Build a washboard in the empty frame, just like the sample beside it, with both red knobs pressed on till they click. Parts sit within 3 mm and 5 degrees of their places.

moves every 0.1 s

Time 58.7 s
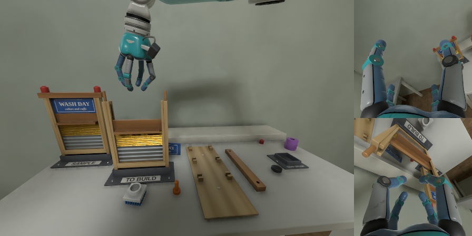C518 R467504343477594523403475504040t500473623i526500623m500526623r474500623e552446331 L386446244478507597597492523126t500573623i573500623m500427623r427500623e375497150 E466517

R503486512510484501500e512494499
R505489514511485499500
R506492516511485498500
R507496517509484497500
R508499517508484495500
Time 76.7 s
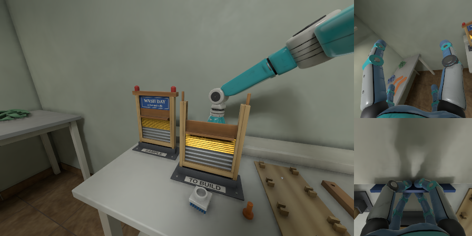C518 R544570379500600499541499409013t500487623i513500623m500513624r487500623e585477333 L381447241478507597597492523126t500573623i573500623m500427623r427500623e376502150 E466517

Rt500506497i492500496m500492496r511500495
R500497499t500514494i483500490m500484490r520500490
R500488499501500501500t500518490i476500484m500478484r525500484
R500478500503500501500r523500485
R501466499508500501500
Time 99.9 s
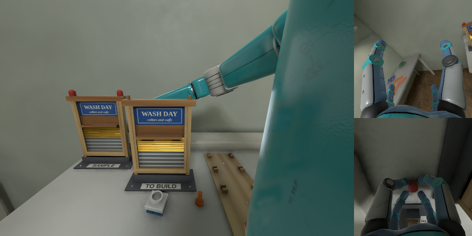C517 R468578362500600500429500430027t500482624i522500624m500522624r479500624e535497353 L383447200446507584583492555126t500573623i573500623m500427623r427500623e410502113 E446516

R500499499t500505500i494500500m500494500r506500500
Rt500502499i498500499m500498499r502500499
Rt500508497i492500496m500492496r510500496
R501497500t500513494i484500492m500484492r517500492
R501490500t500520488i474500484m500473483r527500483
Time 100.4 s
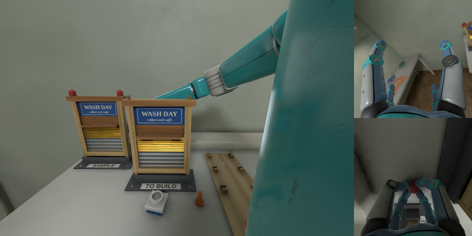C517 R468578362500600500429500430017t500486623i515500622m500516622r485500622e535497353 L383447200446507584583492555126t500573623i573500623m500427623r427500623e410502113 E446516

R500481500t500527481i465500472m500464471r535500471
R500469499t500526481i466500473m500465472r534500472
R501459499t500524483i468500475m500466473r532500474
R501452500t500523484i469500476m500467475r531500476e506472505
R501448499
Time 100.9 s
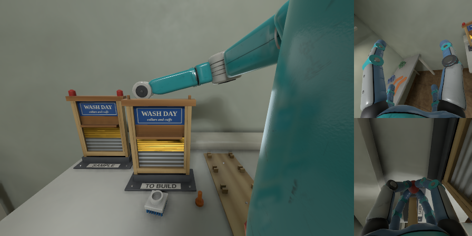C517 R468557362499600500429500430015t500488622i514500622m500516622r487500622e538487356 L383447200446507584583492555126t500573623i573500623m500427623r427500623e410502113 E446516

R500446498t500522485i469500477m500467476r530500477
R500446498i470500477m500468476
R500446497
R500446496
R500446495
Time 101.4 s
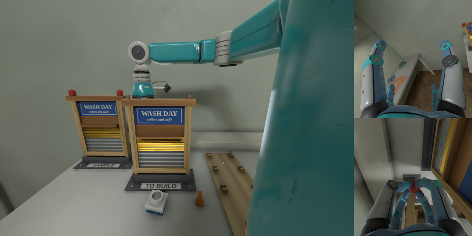C517 R468528360500600500429500430015t500488622i514500622m500516622r487500622e541474356 L383447200446507584583492555126t500573623i573500623m500427623r427500623e410502113 E446516

R500447494501501501500
R500451493503506503500i470501478r529501478
R500455493505511506500e506480498
R500462494506513508500e510480497
R500468494507513510500
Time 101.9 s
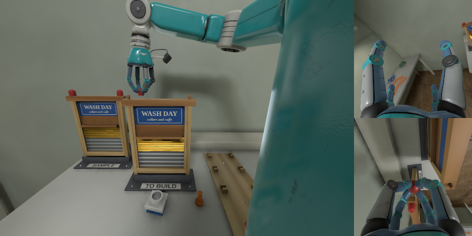C517 R467506358492599508420498440015t500488622i514500622m500516622r487500622e544463355 L383447200446507584583492555126t500573623i573500623m500427623r427500623e410502113 E446516

R500473493507513511500
R500473494507512511500
R500474494506512511500
R500473493504513511500
R500473493502515511500i470501478r529501478
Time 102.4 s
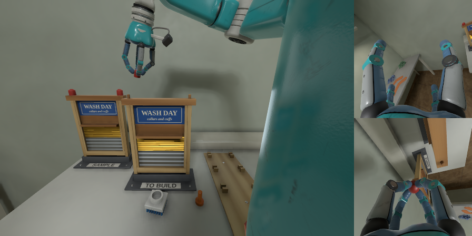C517 R467489354474593525408484463015t500488622i514500622m500516622r487500622e550457354 L383447200446507584583492555126t500573623i573500623m500427623r427500623e410501113 E446516

R500472493500515510500i470501478r529501478
R499472492497515508500i470501478r529501478
R499471491495516506500i470501478r529501478
R498471490494516505500i470502478r529502478
R498472489494516505500i470502478r529502478
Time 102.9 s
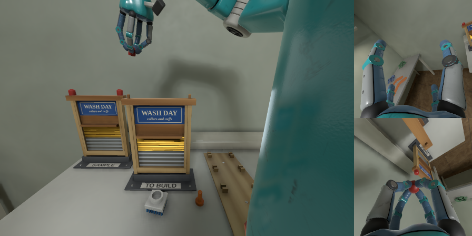C517 R465474350469591527405470494015t500488622i514500622m500516622r487500622e548452352 L383447200446507584583492555126t500573623i573500623m500427623r427500623e410501113 E446516

R498473488493516505500i470502478r529502478
R498475486493516505500i470502478m501468476r529502478
R497484483492516504500i470502478m501468476r529502478
R496496481491515503500i470502478m501468476r529502478
R497510485491515500500i470502478m501468476r529502478
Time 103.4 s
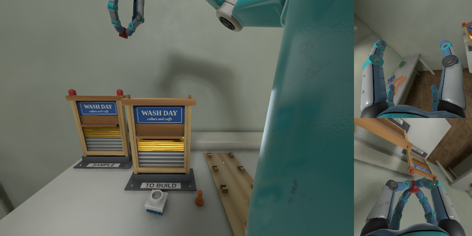C517 R464467341470593523411464527015t500488622i514500622m500516622r487500622e542448351 L383447200446507584583492555126t500573623i573500623m500427623r427500623e410501113 E446516

R498520490490515497500i470502478m501468476r529502478
R499525494489514494500i470502478m501468476r529502478e492505502
R499525496490513493500t500521486i470502478m501468477r529502479e492505502
R499525497491513492500i470502478m501468477r529502479
R499526498491513491500i470502478m501468477r529502479
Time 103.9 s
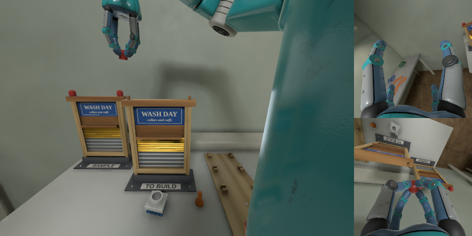C517 R463482338487599510419483555015t500488622i514500622m500516622r487500622e537451352 L383447200446507584583492555126t500573623i573500623m500427623r427500623e410502113 E446516

R499527499491512491500i470502478m501468476r529502478
R499527500492511492500i470502478m501468477r529502479
R500524499495509494500i470502478m501468477r529503479
R501520499497507496500i470503478m501468477r529503479
R501514499499505498500i470503478m501468477r529503479
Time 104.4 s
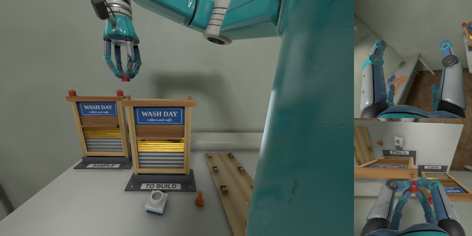C517 R463495337500600501429499570015t500488622i514500622m500516622r487500622e532457353 L383447200446507584583492555126t500573623i573500623m500427623r427500623e410502113 E446516

R500510500499503499500i470503478m501468477r529503479
R500505500i470503478m501468477r529503479
Ri470503478m501468477r529503479
Ri470503478m501468477r529503479
R501498499i470503478m501468477r529503479
Ri470503478m501468477r529503479
Ri470503478m501468476r529503479
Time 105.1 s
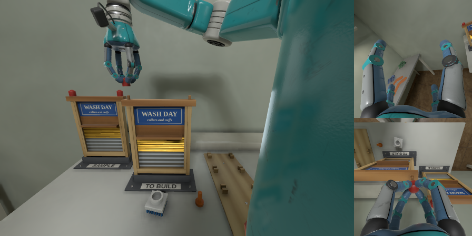C517 R463498337500600500430500571015t500488622i514500622m500516622r487500622e532459353 L383447200446507584583492555126t500573623i573500623m500427623r427500623e410502113 E446516

R499499500i470503478m501468476r529503479 B499500499
R497499500i470503478m501468476r529503479 L501499501 B498500497
R494498501i470503478m501468476r529503479 L501498502500501500500 B496500493
R492498502i470503478m501468476r529503479 L500498505 B494500488
R491498502500499500500i470503478m501468476r529503479 L501499506500502500500 B492500485
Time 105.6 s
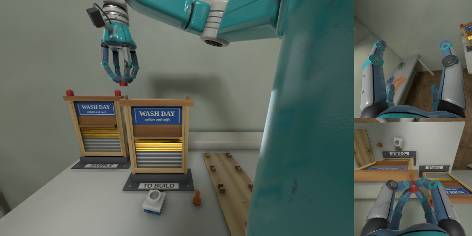C517 R460498338500600500430500571015t500488622i514500622m500516622r487500622e530459352 L383447201446507584584492554126t500573623i573500623m500427623r427500623e410501113 E446516

R488498502501498501500i470503478m501468476r529503479 L502498506 B490499483
R483498503501497501500i470503478m501468476r529503479 L501498506500501500500 B488499480
R479498503500497500500i470503478m501468476r529503479 L501499506500501500500 B487498477
R478498502500497500500i470503478m501468476r529503479 L501499506 B486498475
R477499502500497500500i470503478m501468476r529503479 L501498505500501500500 B485497472
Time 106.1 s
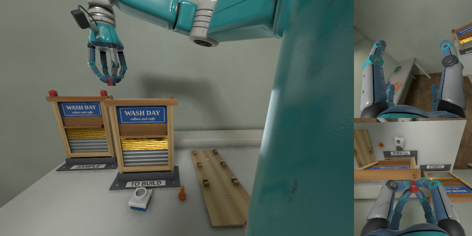C517 R450498340500600500426500568015t500488622i514500622m500516622r487500622e520460350 L383447205448508585585492552126t500573623i573500623m500427623r427500623e408500114 E446516

R477498502500497500500i470503477m501468475r529503478e478497490 L502498505500502500500 B485497470
R477498501501497501500i470503477m501468475r529503479 L502499505 B486496468
R476498501501497501500i470503477m501467475r529503478 L501499505501501501500 B486495467
R477499500500497500500i470503477m501467475r529503478 L501499504 B486495466
R480499499500497500500i469503477m501467475r529503478 L502499502500501500500 B487494464
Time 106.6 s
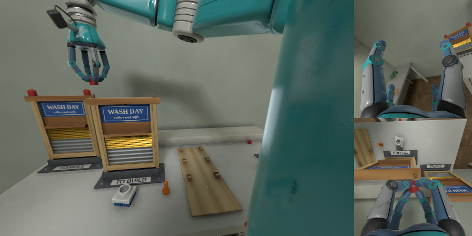C517 R437497341500600500423500563015t500488622i514500622m500516622r487500622e508458344 L384447208450507586586492550126t500573623i573500623m500427623r427500623e407498115 E446516

R482498499500497501500i469503477m501467475r529504478 L502498502 B489494466
R482498499500497501500i469503477m501467475r529504478 L501498500 B491493470
R482499497501497500500i469503477m501467475r529504479 L501499497500499500500 B493492474
R484499494501497500500i469503477m501467475r529504479 L502499493500498500500 B495491480
R488498492500497501500i469503477m501467475r529504479 L503499490500498500500 B496491486
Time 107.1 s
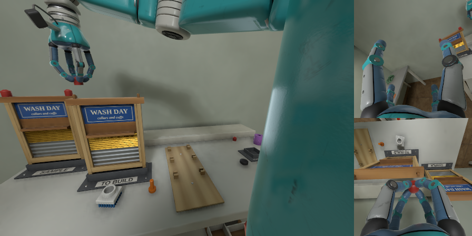C517 R427497340500600501419500559015t500488622i514500622m500516622r487500622e498459337 L384447208450507586586492551126t500573623i573500623m500427623r427500623e407498115 E446516

R490498492500497501500i469504477m502467475r529504479 L504499489500498500500
R492498493500498500500i469504477m502467475r529504479 L504498490500498500500
R493499495500498500500i469504477m502467475r529504479 L502499492500498500500
R495499495i469504477m502467475r529504479 L502499493500498500500
R497498496500499500500i469504477m502467475r529504479 L502498495
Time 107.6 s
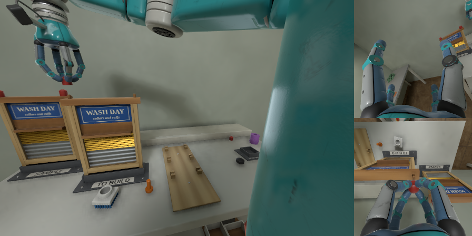C517 R422497337500600500417500555015t500488622i514500622m500516622r487500622e493459333 L385447203446507584584492554126t500573623i573500623m500427623r427500623e409500113 E446516

R498498498i469504477m502467475r529504479 L501498497
R499499499i469504477m502467475r529504479 L500499498
R500499499i469504477m502467475r529504479 L501499499500499500500
Ri469504477m502467475r529504479
Ri469504477m502467475r529504479
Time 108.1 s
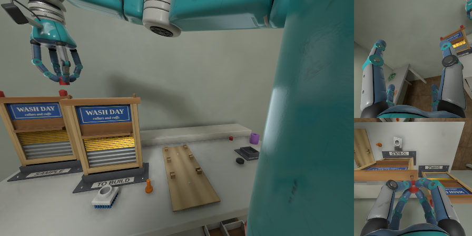C517 R421497336500600500416500555015t500488622i514500622m500516622r487500622e492459332 L385447202445507583583492555126t500573623i573500623m500427623r427500623e409500113 E446516

R501501499i469504476m502467475r529504479 B500500500
R503506499i469504476m502467475r529504479
R505511500i469504477m502467475r529504479
R504512499i469504477m502467475r529504479
R502510499i469504476m502467475r529504479
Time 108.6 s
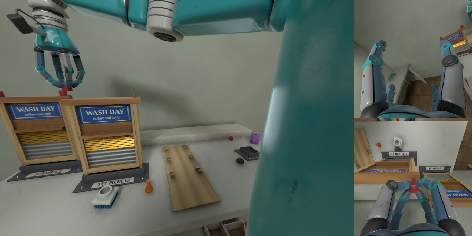C517 R422502336500600500416500555015t500488622i514500622m500516622r487500622e493461335 L385447202445507583583492555126t500573623i573500623m500427623r427500623e409500113 E446516

R500507500i469504476m502467475r529504479
R500505500i469504476m502467475r529504479
R501504500i469504476m502467475r529504479
R501503499i469504476m502467475r529504479
Ri469504476m502467475r529504479
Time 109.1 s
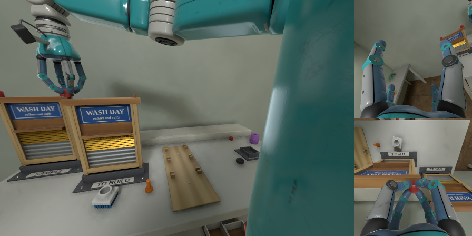C517 R422505336500600500416500555015t500488622i514500622m500516622r487500622e494463335 L385447202445507583583492555126t500573623i573500623m500427623r427500623e409500113 E446516

Rt501520487i469504476m502467475r529504479
Ri469504476m502467475r529504479
Ri469504476m502467475r529504479
R501500500i469504476m502467475r529504479
R501503500i469504476m502467475r529504479
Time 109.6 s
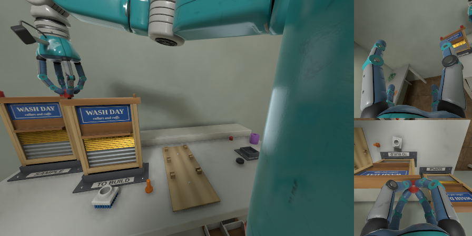C517 R422506336500600500416500555015t500487622i514500622m500516622r487500622e494463336 L385447202445507583583492555126t500573623i573500623m500427623r427500623e409500113 E446516

R501506500i469504476m502467475r529504479
R501508500i469504476m502467475r529504479
R501510500i469504476m502467475r529504479
R501513500t501521486i469504476m502468476r529504478
R501515501i469504477m502468476r530504478
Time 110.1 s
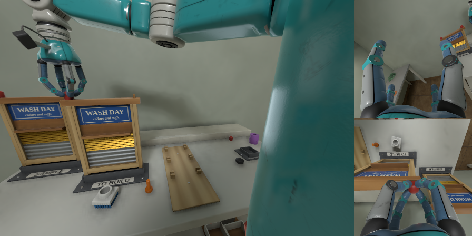C516 R422507336499600500416499555015t500488622i514500621m500516622r486500622e494465336 L385447202445507583583492555126t500573623i573500623m500427623r427500623e409500113 E446516

R501515501t500523484m500467476r532500476
Rt500524483i469500476m500466475r532500475
hold
Ri468500475m500466474r533500474
R501513501
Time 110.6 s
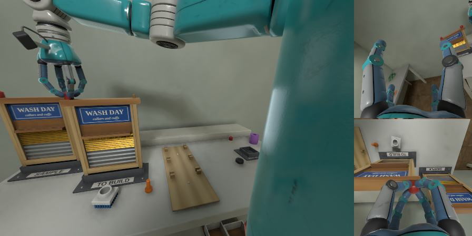C516 R422507336498600500417498555015t500488622i514500621m500516622r487500622e494465337 L385447202445507583583492555126t500573623i573500623m500427623r427500623e409500113 E446516

R501508501
R501503501
R501498501
R501495500
hold
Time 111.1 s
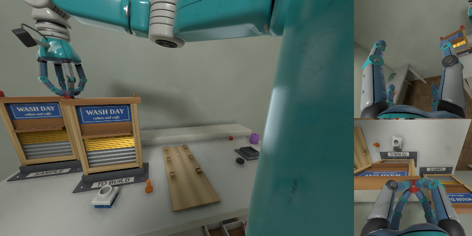C517 R422507336500600500416500555015t500488622i514500621m500516622r487500622e494464336 L385447202445507583583492555126t500573623i573500623m500427623r427500623e409500113 E446516

hold
hold
hold
hold
hold
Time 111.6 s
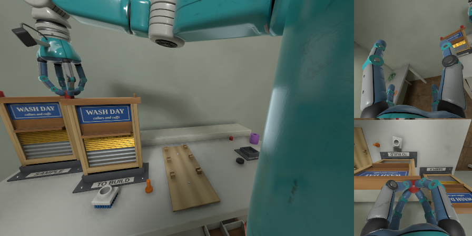C517 R422507336500600500416500555015t500488622i514500621m500516622r486500622e494464336 L385447202445507583583492555126t500573623i573500623m500427623r427500623e409500113 E446516

R501498499t500521486i472500480m500470479r529500479
Rt500509495i487500493m500486493r514500493
Rt500499500i501500500m500501500r499500500
R501496500t500498500i501500500m500501500r498500500
R501490500t500498500i502500500m500502500r498500500
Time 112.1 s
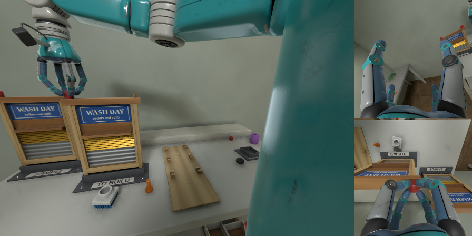C517 R422506336500600500416500555019t500486623i517500622m500518623r484500623e494464336 L385447202445507583583492555126t500573623i573500623m500427623r427500623e409500113 E446516

R504483500501500500500t500497499i502500499m500503499r497500499
R512478504502500502500t500496500m500502500r497500500
R522475509502500503500t500496500i502500500r496500500
R535479514504500505500t500496501i502500502r497500501e539487525
R544485518506500507500i502500502m500501501
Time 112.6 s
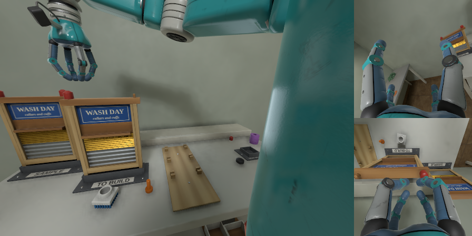C517 R431496340495600505417493555027t500481622i519500622m500520623r481500622e504458342 L385447202445507584583492555126t500573623i573500623m500427623r427500623e409500113 E446516

R550492520507500508500i502500501r498500501
R551497521508500509500
R551500521510500508500
R550503520511501507500
R550505520511501506500
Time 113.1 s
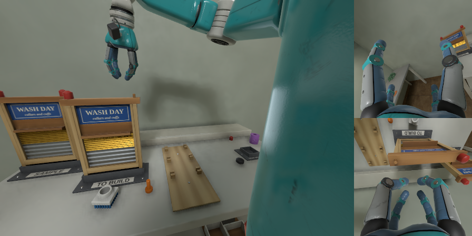C517 R458494352479595522420470552029t500479623i521500623m500521623r479500623e539458354 L385447202445507584583492555126t500573623i573500623m500427623r427500623e409500113 E446516

R550506520511501505500
R549507520511501503500
R549509520511501502500
R548510521510501500500
R548510521508502497500
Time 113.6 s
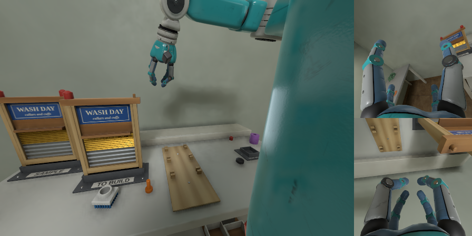C517 R485499364474587542423456545029t500479623i521500623m500521623r479500623e571456349 L385447202445507584583492555126t500573623i573500623m500427623r427500623e409500113 E446516

R548511521506502496500
R547513521505502496500
R547514521505502495500
R547514521505501495500
R547515521505501496500
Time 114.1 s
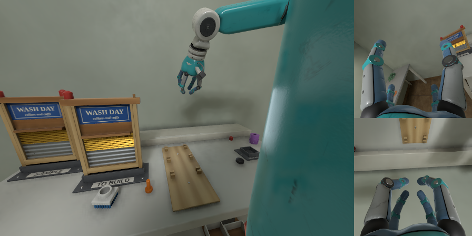C517 R509506375482584551421457543029t500479623i521500623m500521623r479500623e591451336 L385447202445507584583492555126t500573623i573500623m500427623r427500623e409500113 E446516

R547516520505502496500e524492475
R546517520505502495500
R545518521504501495500
R546519521501501495500
R545520520499501496500
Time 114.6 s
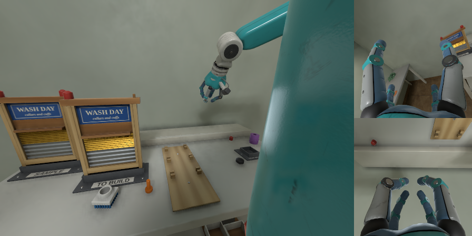C517 R537517388492581558418462542029t500479623i521500623m500521623r479500623e601446324 L385447202445507583583492555126t500573623i573500623m500427623r427500623e409500113 E446516

R544521520496501497500
R544522521494501497500
R543524521493500497500
R542526520491500499500
R540528519491500500500
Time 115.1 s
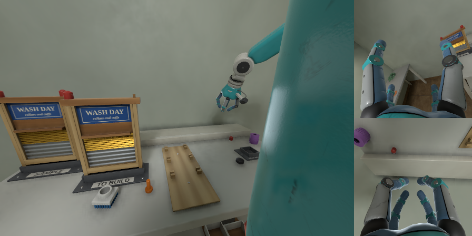C517 R562531398496588547416471547029t500479623i521500623m500521623r479500623e601445324 L385447202445507584583492555126t500573623i573500623m500427623r427500623e409500113 E446516

R539531518491500500500
R537535517491500501500
R533537516492500502500
R526537513495499502500
R519536509497499501500
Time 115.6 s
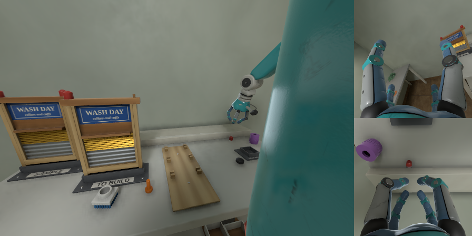C517 R580551407494594533417477550029t500479623i521500623m500521623r479500623e595454334 L385447202445507584583492555126t500573623i573500623m500427623r427500623e409500113 E446516

R511526505
R505515502
R502510500
R502509500
R501505500
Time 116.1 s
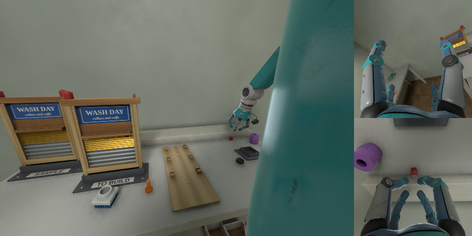C517 R584561408493595532417477550029t500479623i521500623m500521623r479500623e591459340 L385447202445507583583492555126t500573623i573500623m500427623r427500623e409500113 E446516

R500501500
hold
hold
hold
hold
